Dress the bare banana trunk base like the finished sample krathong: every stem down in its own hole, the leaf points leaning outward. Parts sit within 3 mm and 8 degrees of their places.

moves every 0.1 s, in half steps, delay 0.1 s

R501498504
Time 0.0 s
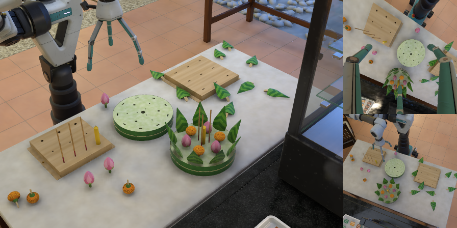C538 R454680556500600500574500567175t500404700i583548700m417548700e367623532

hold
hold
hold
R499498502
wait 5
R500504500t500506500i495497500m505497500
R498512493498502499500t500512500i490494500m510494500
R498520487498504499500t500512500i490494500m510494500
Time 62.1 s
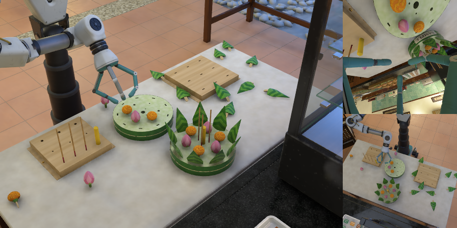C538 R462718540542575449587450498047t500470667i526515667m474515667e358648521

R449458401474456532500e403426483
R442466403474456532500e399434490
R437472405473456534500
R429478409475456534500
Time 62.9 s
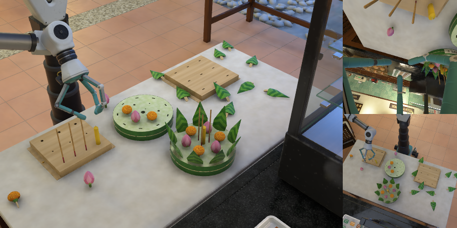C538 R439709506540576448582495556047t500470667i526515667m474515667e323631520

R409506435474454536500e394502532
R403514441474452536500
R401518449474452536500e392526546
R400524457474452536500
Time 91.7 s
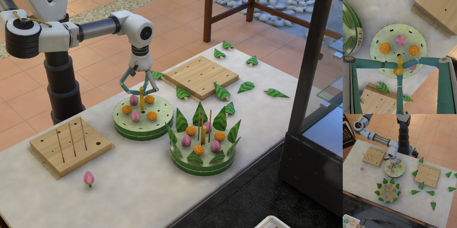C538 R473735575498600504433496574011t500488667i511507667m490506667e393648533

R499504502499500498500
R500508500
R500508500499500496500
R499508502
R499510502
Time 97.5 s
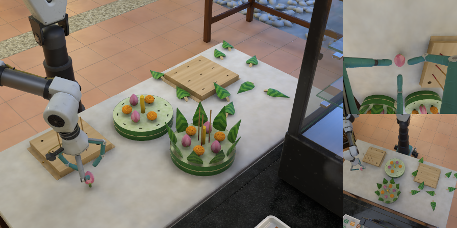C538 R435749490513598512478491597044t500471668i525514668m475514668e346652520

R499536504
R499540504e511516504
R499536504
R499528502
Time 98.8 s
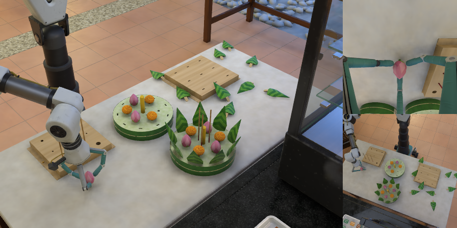C538 R435759490513599511478492597032t500477668i520512668m481511668e348655521

Rt500505500i496497500m505497500
Rt500502498i497499498m502499498
Rt500504497i494497496m505497496
Rt500506496i492495495m508495495
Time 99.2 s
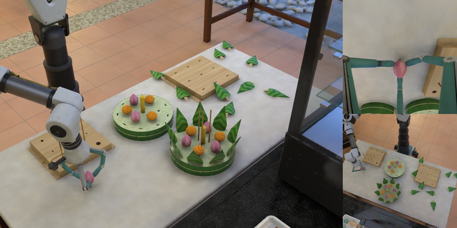C538 R435759490513599511478492597029t500479667i518511667m482511668e348655521

hold
R501492504
R503472509
R509446517
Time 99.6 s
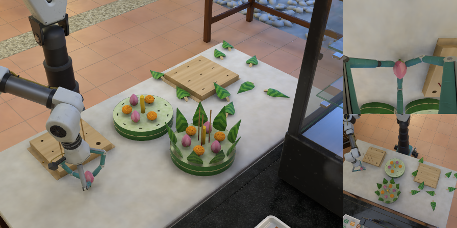C538 R435758490513599511478491597028t500479667i518510667m482510667e348655521

R525422541
R540410567
R554410590e506464494
R563418603
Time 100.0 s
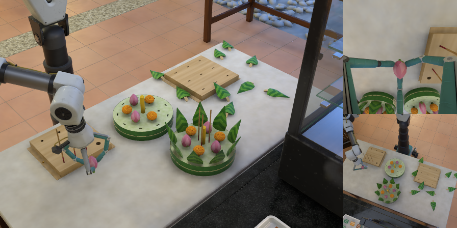C538 R441744499513599511478492597028t500479667i518510667m482510667e346650520

R568430613
R573440616
R575450619e549488503
R576458621e563488505
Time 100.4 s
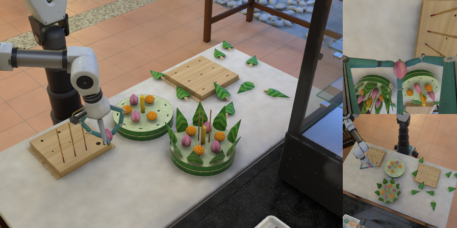C538 R453733519513599511478492597028t500479667i518510667m482510667e353646520

R575468623
R577474626
R577482626
R577488626i492497496
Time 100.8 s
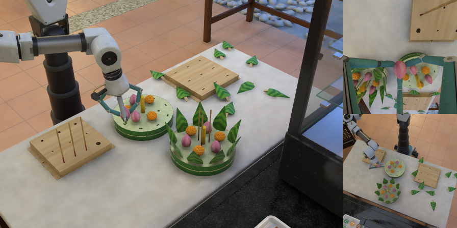C538 R466729540513599511478492597028t500479667i518510667m482510667e367646522

R577494626e590506527
R579498626
R579506626
R576518621
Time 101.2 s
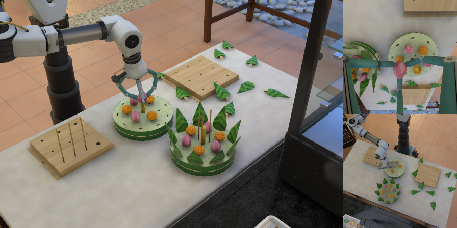C538 R480728562512599511478492597028t500479667i518511667m482510667e383647528

R561546602
R546572575501500498500
R525584543
R509574519e513538519
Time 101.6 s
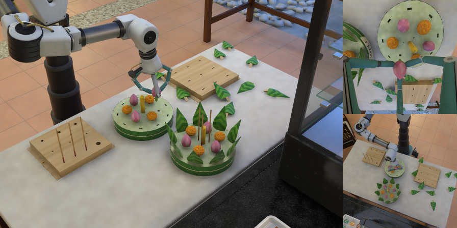C538 R489739577512599511478491597028t500479667i518511667m482510667e395654536

R500546506i493496497
R499522502
hold
R499500502
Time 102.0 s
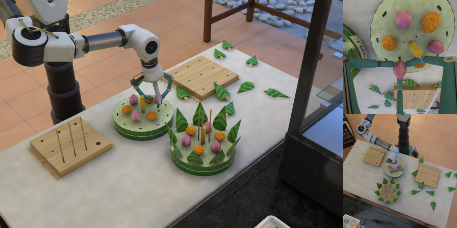C538 R489745577513598512478491597028t500479667i518511667m482510667e395657537

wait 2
R499500502
R501502502
R501506502
R501506502
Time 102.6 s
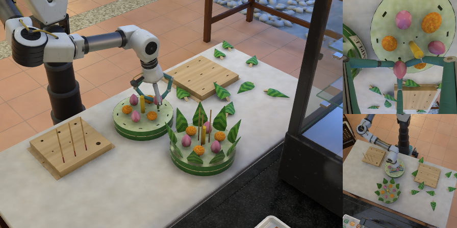C538 R489746577513598512478491597028t500479667i518511667m482510667e395657537

R501508502
R501510502
R501512502
R499512502
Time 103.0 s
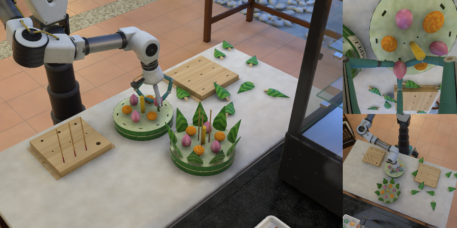C538 R489748577513598512478491597028t500479667i518511667m482510667e395658537

R499512502
R499512504
R499512504
R499512504
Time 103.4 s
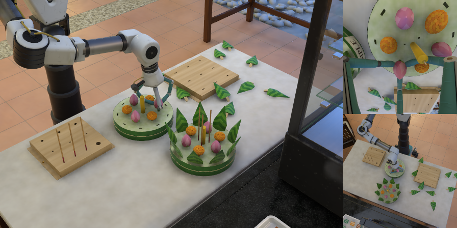C538 R489751577513598512478491597028t500479667i518511667m482510667e395660538

R499512502
R501512502
R501510502
R501510502
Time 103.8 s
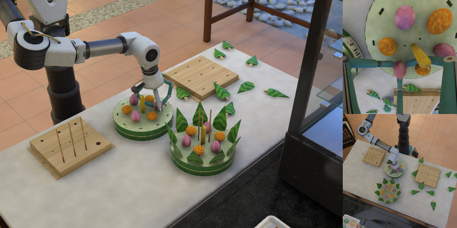C538 R489753577513598512478491597028t500479667i518511667m482510667e395661538

hold
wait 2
R499502502t500503499i497498499m504498498
Rt500500501i499500500m501500500
Rt500499500i501500500m499500500
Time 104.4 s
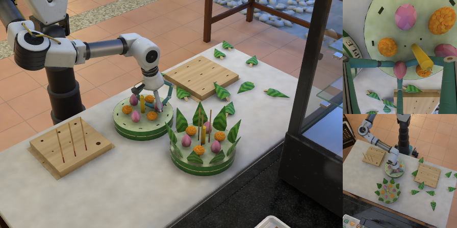C538 R489754577513598512478491597029t500479667i518511667m482511667e395662538

Rt500498500i501501500m499500500
Rt500498499i502501500m498501500
Rt500497500i502501500m498501500
Rt500495500i505503500m494504500
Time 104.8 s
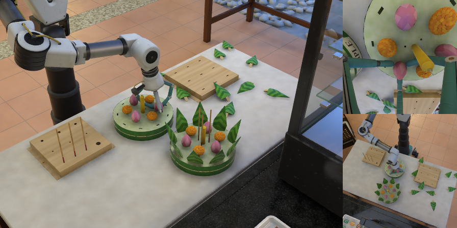C538 R489754577513598512478491597034t500476667i520512667m479512667e395662539

Rm495503500
Rt500497500m497502500
hold
hold
Rt500499500
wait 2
R496470501
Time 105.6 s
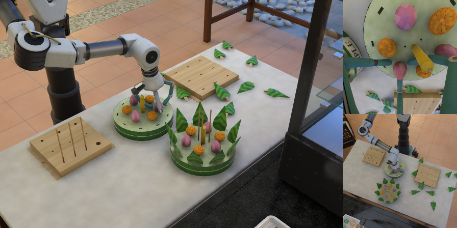C538 R489754577513598512478491597045t500471667i524515667m475515667e395662539

R492440498
R493402496
R493378496e493432475
R496360499
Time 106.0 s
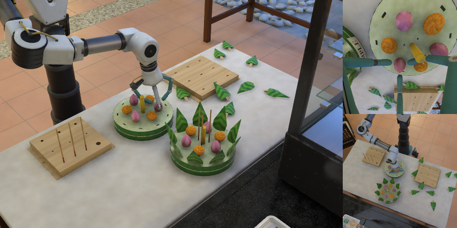C538 R488743576513598512478492597045t500471667i524515667m475515667e393655535

R498352501499500502500
R497352503
R497352503
R499352502
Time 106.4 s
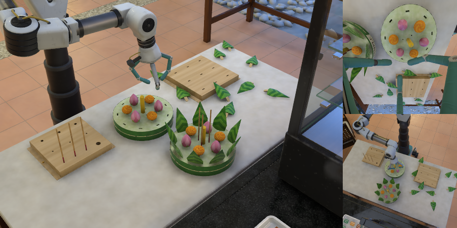C538 R488718576513598511478492597045t500471667i524515667m475515667e393641532

R499352502e503420497
R501360504e506420500
R502384507
R504466507
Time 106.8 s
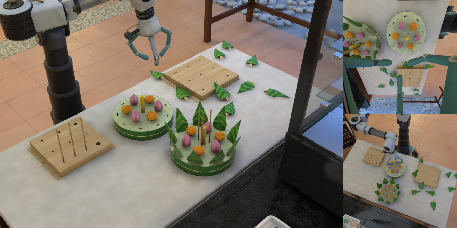C538 R487693575513599511478492597045t500471667i524515667m475515667e394628532

R503558505
R503624503
R502644501
R501644502e493574502
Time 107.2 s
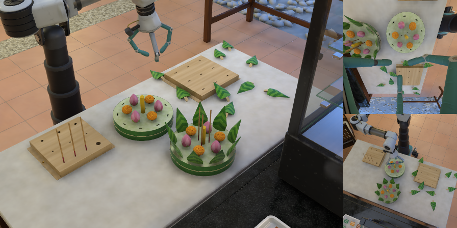C538 R488702576512599511478491597045t500471667i524515667m475515667e394636532

R499642504
R499626504
R499604504
R499564504
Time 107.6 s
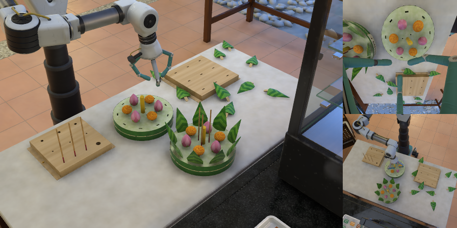C538 R488726576512599512478491597045t500471667i524515667m475515667e394648534

hold
hold
hold
hold
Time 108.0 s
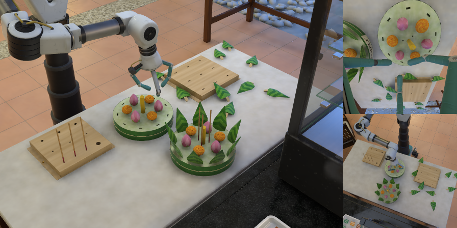C538 R488732576513599511478492597045t500471667i524515667m475515667e394650534

B500501500
B499506500
R501498502 B497513500
B495520500
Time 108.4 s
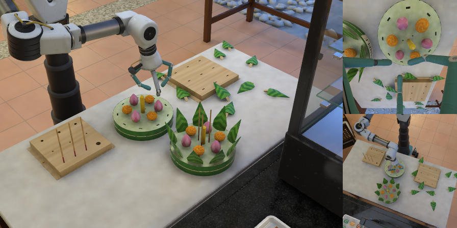C538 R489732577513598512478491597045t500471667i524515667m475515667e395650536

B494527499
B493534499
B492540499
B490545500
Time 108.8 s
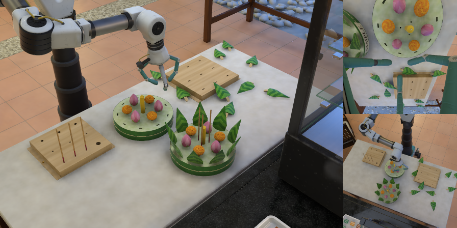C538 R497732589513599511478492597045t500471667i524515667m475515667e404650548

B489550500
B488554499
B487559499
B486563499
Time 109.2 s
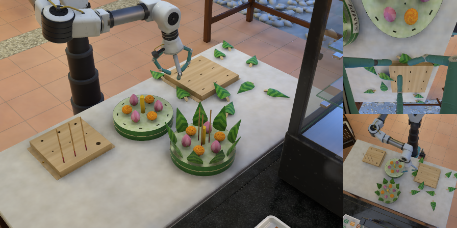C538 R510732607513599511479492597045t500471667i524515667m475515667e417650567

B486567499
B485569499
B484571499
B484573499
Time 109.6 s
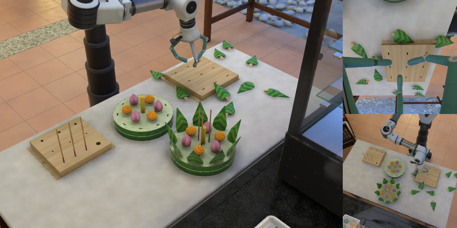C538 R528732631513599511479492597045t500471667i524515667m475515667e434650591

B484574499
B484573499
B484573499
B485572499
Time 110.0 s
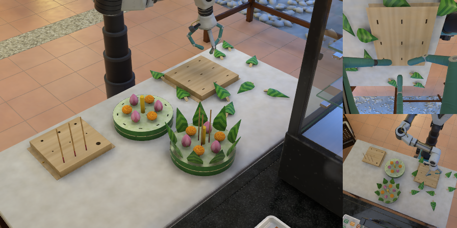C538 R546732657513599511479492597045t500471667i524515667m475515667e452650616

B485570499
B485567499
B486564499
B487560499
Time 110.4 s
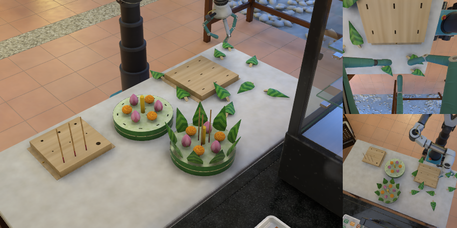C538 R563732680513599511479492598045t500471667i524515667m475515667e468650639

B488556499
B489551499
B490545500
B491540500
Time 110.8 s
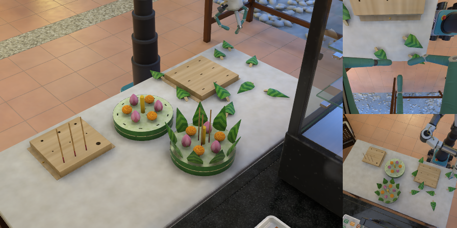C538 R576732698513599511480492598045t500471667i524515667m475515667e481650657

B493534500
B494528499
B495521499
B497514500
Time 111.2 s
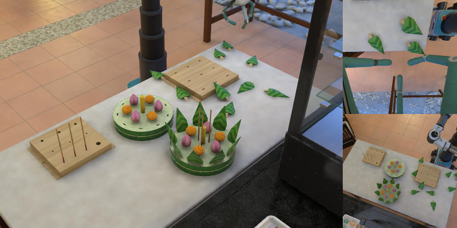C538 R584732708513599511480492598045t500471667i524515667m475515667e488650668

B499507500
hold
hold
hold
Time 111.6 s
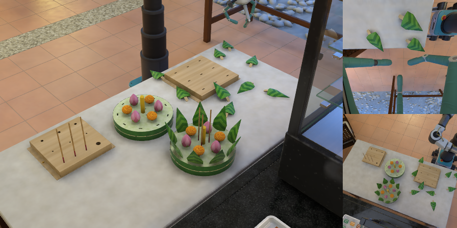C538 R584732709513599511480492598045t500471667i524515667m475515667e489650669

hold
hold
hold
R478502497496508499500t500503500i498499500m502499500
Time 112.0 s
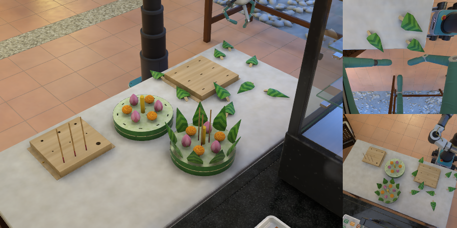C538 R584732709513599511480492598045t500471667i524515667m475515667e489650669

R451506489493518496500t500501500m502499499
R417510479490530493500t500504499i495497498m506497498
R396510472486540490500t500500501i500499500m501500500
R382510468485546487500t500503499i498498499m503498499
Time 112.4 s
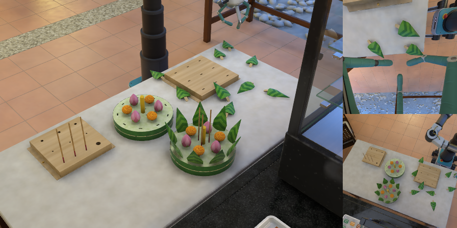C538 R573734705518598503495498600037t500474667i521512666m479512666e477652663

R378510467485548487500t500500501i502501502m498501502
R378508469486548485500
R383508464486548483500t500499501m498501501
R412506446486552479500
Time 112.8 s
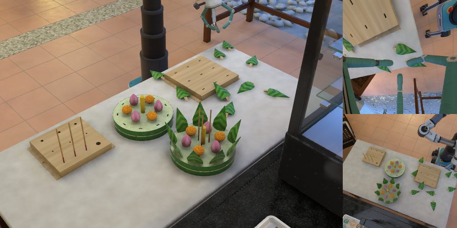C538 R552735697526596489524505597039t500474667i523513668m477513668e456657658

R442506422487554475500
R467504402487552473500
R474504392488550471500e415514505
R469502388488548471500
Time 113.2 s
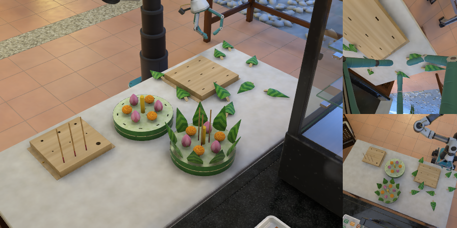C538 R544736680534590472554505584039t500474667i523513668m477513667e440661659

R461504388490546470500
R448506390492542470500
R437504391492538470500
R423504397492536470500
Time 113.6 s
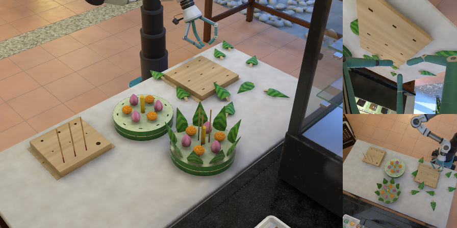C538 R537737659540582459574497567039t500474667i523513668m477513667e423663661

R413504400494532471500e382482529
R403506408494530471500e381472533
R396508416496526474500
R386510430495524475500
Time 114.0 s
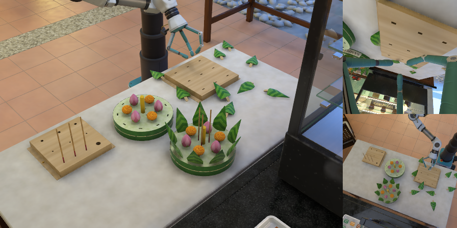C538 R521738641545573448584485552039t500474667i523513668m477513667e403659666

R378510442497522476500
R375512479496520478500
R378512517498516480500
R389514562497514482500
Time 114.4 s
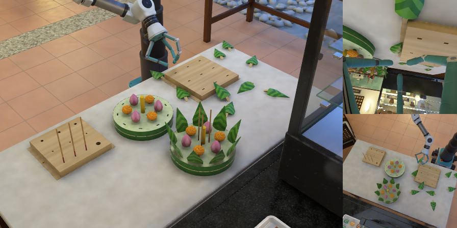C538 R499739635547566441587475541039t500474667i523513668m477513667e385652674

R399516591498512485500
R411522613498512485500
R421528620498512485500
R435544622499512483500
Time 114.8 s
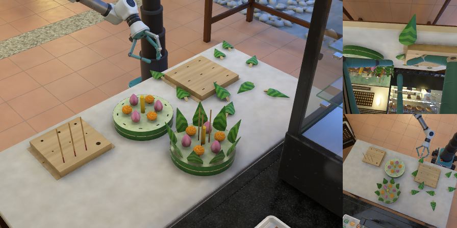C538 R483743651548561437588467535039t500474667i523513668m477513667e376648681

R451562613499510483500e511548505
R474590578498508487500
R495606538499506491500
R512594502
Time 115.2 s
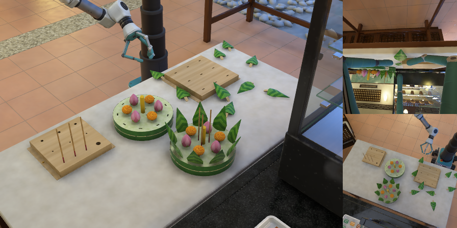C538 R476757666550556434586460530039t500474667i523513668m477513667e380660681

R520564483
R517530480
hold
hold
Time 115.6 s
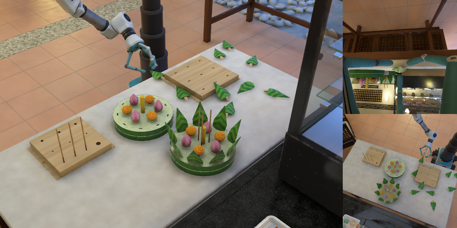C538 R479766663550556434586459530039t500474667i523513668m477513667e384666681

R501498502500500500500
hold
R502498501
R507498490
R518498476
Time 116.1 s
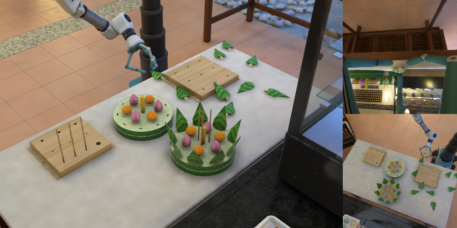C538 R479766663550556434586459530039t500474667i523513668m477513667e384666680

R527498466
R531500461
R528498464
R523498473
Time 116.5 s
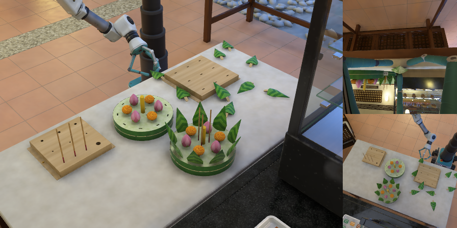C538 R484766656550556434586459530039t500474667i523513668m477513667e386667679

R513498483
hold
hold
hold
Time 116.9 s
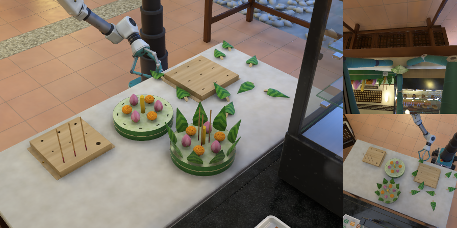C538 R486766654550556434586459530039t500474667i523513668m477513667e387667679

Rt500503500i497498500m502499500
Rt500508500i492496500m507496500
Rt500512500i489494500m510494500
Rt500511500i490494500m510494500
Rt500499499i499500499m502499498
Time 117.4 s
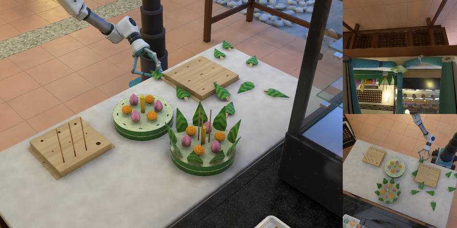C538 R486766654550556434586459530021t500486668i514507668m482510669e386667679

Rt500498497i499501497m504498496
R499498502t500499497m505497496
R501490502t500504499i496498498m507496498
R501480504
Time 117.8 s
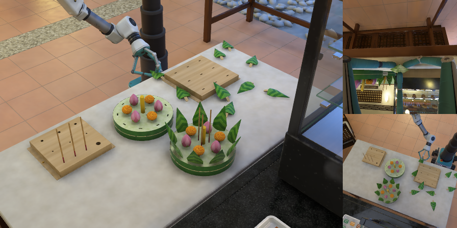C538 R486766654550556434586459530020t500484666i514507666m484509666e386667679

R501474502t500503500i497499500m504498500
R499472502i497499499
R499470502
R499470502t500502499i497499499m503498499
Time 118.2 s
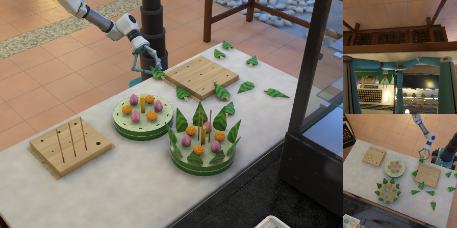C538 R486761654550556434586459530016t500486666i512506666m486508666e385664679

R501470502t500502499
R501470502i498499500
R501470502t500502500m502499500
R502468501i499499500m502499500
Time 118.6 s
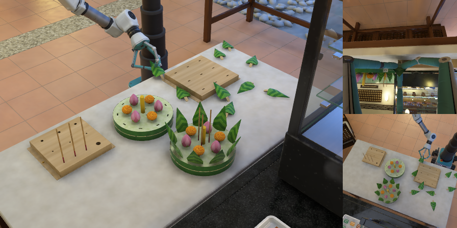C538 R486757654550556434586459530012t500488665i510505666m488507666e383661679

R502460488502502499500i498499500m503498499
R505450470504504499500i499500500m502499499
R512446435508508500500
R517450403513510500500t500502500i498500500m502499499
